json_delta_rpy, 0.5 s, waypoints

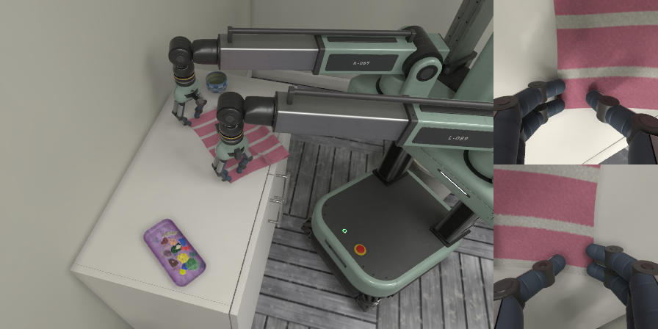R 648 -455 17, 1 1 -100, 98 17 1, 21, tips 0 -20 145, 12 19 147, -12 19 147. L 639 -198 17, 1 0 -100, -100 6 -1, 21, tips 0 20 145, 12 -19 146, -12 -19 146. Camera 900 336 835, -30 -52 -80, -86 51 -1

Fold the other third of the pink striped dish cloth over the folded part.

{"right": {"position": {"x": 0.4, "y": 0.4, "z": -2.8}, "rotation": {"roll": 0.2, "pitch": -0.7, "yaw": 0.0}, "grip": 0.06, "thumb": {"thumb_x": 0.0, "thumb_y": 7.1, "thumb_z": -0.3}, "index": {"index_x": 0.0, "index_y": -8.5, "index_z": -0.1}, "middle": {"middle_x": 0.0, "middle_y": -8.6, "middle_z": -0.1}}, "left": {"position": {"x": 0.4, "y": 0.5, "z": -2.7}, "rotation": {"roll": 0.2, "pitch": -0.6, "yaw": 0.0}, "grip": 0.07, "thumb": {"thumb_x": 0.0, "thumb_y": -6.5, "thumb_z": -0.2}, "index": {"index_x": 0.0, "index_y": 6.8, "index_z": -0.1}, "middle": {"middle_x": 0.0, "middle_y": 7.6, "middle_z": -0.1}}}
